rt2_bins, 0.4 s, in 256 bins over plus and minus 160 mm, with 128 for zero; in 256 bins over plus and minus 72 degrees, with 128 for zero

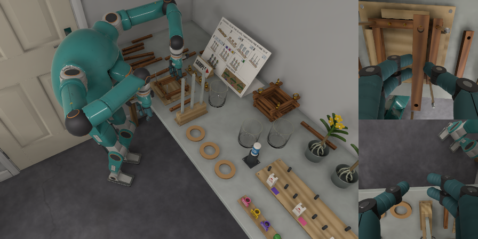R 351 -235 204, -1 -1 -100, -70 71 0, 25, tips 0 -22 146, 12 21 147, -12 20 146. L 406 146 114, -2 2 -100, 70 -71 -3, 12, tips 0 15 145, 12 -14 146, -12 -14 146. Base. Camera 666 -999 1178, -13 62 -78, 98 21 1

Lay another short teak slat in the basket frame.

0 128 128 128 128 128 128 204 128 128 128 128 128 128 128 128 128 128 128 88 128 128 128 255 128 128 128 128 128 128 128 128 128 128 128 128
